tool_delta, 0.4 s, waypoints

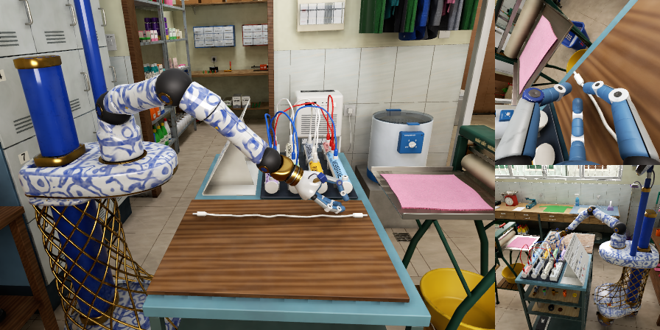R 257 484 883, 84 54 -8, -55 83 -14, 21, tips 0 -19 146, 16 9 147, -16 10 147. Base. Camera 1345, -1 37 93, 100 4 0

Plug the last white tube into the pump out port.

R499503502500500521501t500501500i500500500m500500500 B500500500
